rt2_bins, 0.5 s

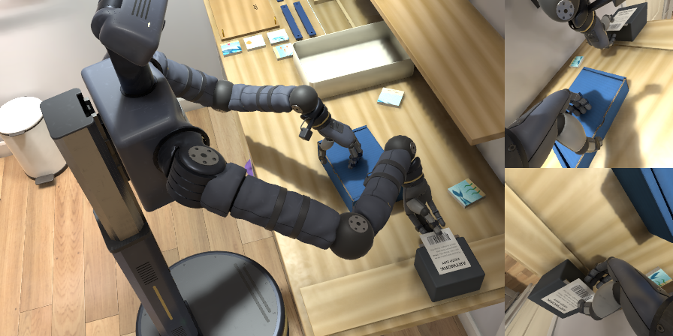R 547 -420 864, 4 -94 -33, 9 33 -94, 36, tips 15 20 124, 21 71 125, 4 71 125, -13 71 122, -27 73 109. L 476 -102 869, -12 1 -99, -78 61 10, 58, tips 15 -11 124, 21 -83 125, 4 -83 125, -13 -84 122, -27 -86 109. Base. Camera -60 -965 2030, 21 63 -75, 88 -45 -13

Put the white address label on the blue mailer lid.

0 128 127 128 128 128 128 199 128 132 128 128 122 128 128 124 128 128 122 128 128 122 128 128 128 128 128 128 128 100 128 128 128 128 128 128 128 128 128 128 128 128 128 128 128 128 128 128
